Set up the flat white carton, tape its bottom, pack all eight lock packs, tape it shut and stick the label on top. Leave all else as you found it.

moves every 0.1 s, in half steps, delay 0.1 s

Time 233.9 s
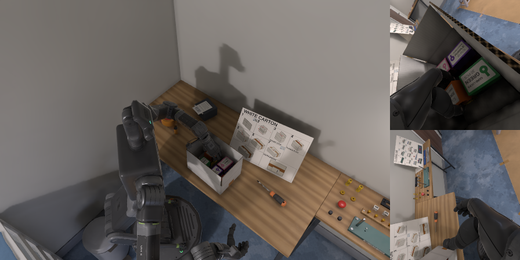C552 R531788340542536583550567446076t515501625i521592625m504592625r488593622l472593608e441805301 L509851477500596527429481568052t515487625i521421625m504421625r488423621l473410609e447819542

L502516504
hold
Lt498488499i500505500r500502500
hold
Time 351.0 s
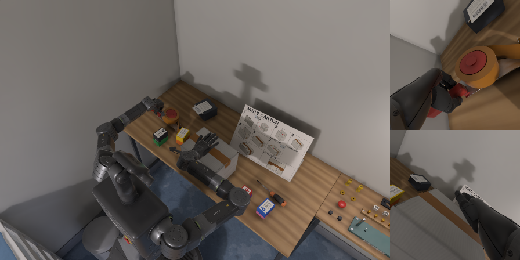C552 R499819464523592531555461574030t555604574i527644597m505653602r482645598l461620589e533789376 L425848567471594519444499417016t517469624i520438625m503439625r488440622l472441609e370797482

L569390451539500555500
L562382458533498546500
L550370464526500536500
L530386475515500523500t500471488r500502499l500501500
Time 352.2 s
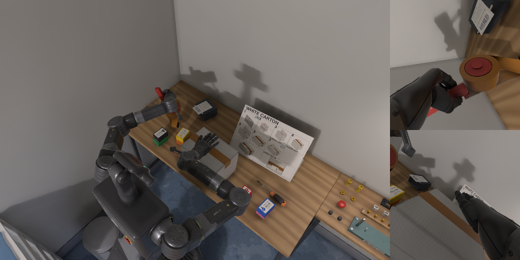C552 R499819464523592531555461574030t555604574i527644597m505653602r482645598l461620588e533790376 L441813557435562544444500417016t517469624i520438625m504439625r488440621l473441609e386791487

hold
L502492497
hold
hold
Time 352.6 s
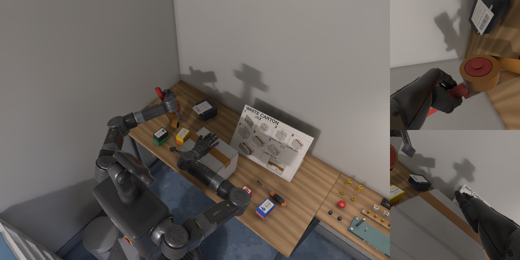C552 R499819464523592531555461574030t555604574i527644597m505653602r482645598l461621588e533790376 L441813557435562544444500417016t516470624i520438625m504439625r487440622l473441609e386791487

hold
R501526498 L507442487501502498500
R501554498 L516390477503504500500
R502572497e493534493 L533358457506508499500t498471488m501506498r500503499e521450512
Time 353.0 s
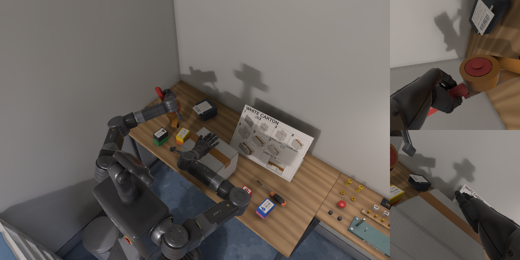C552 R499820464523592531555461574030t555604574i527644597m505653602r482645598l461621588e533790376 L441811556435562544444500417016t516470624i520438625m504439625r487440622l473441609e386790487

R502566497 L550374437506514499500e527454510
R502554497 L561388421508518499500
R500542497 L570394412510520497500
R500528497 L575400406511522498500
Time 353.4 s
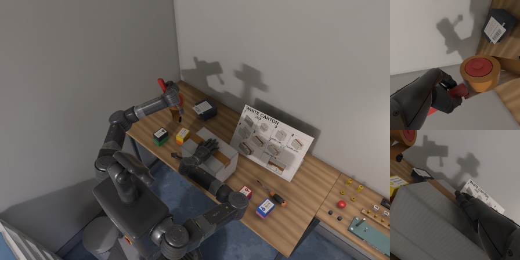C552 R500834464523592531555461574030t555604574i527644597m505653602r482645598l461621588e532797374 L451784545440559554436504423016t516470624i520438625m504439625r487440622l473441609e393780489

R500522497 L576402404511524498500
R500518497i500501499 L577406403511526498500
Rr500499501l500501498 L579408404512526497500e561458494
Rt499501500 L579412404514528498500
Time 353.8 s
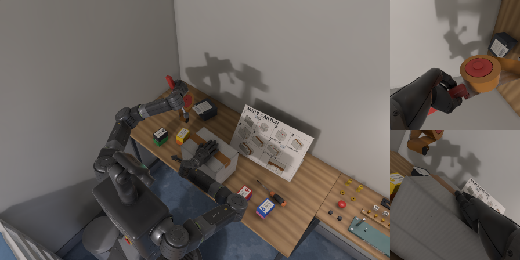C552 R499837464525591533554459573032t555604574i527646594m504655599r482647595l460623586e531799374 L464768529449556565425509434016t516470624i520438625m504439625r487440622l473440610e402776489

Ri501499501m500497504 L579414404516530499500
Rt500500501i501498502m500496505r500497503l500500498 L578420401516534499500
Ri501498501r501497504l500500498 L579422397517536497500
Rt501499501i500497502r501496504l500500498 L580428392517540497500
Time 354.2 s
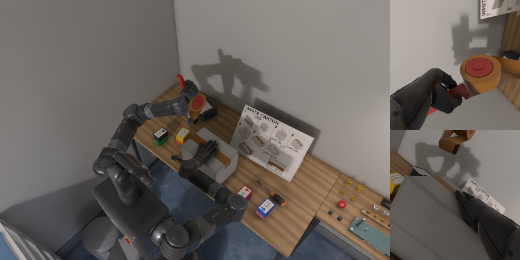C552 R500837464525591533554458573031t555605574i527646594m504656599r482647595l460623585e531799374 L480752512464549579414515451016t515470624i520438625m504439625r487440622l472440610e414768487

Ri500496504m500495505l500500498 L581434391520542497500e553464477
Ri500495505m500495506r501496504l499500497 L580444388522546496500
Ri500494506m500494506l499501496 L580456385524550497500
Rm500494507l499500497 L579472379524556497500
